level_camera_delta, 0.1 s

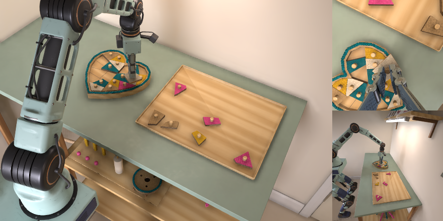R -98 869 953, -1 100 0, 19 0 -98, 12. Base. Camera 974, 3 75 66, 100 -4 0

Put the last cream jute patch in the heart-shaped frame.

R470500515499537501488 B500500500
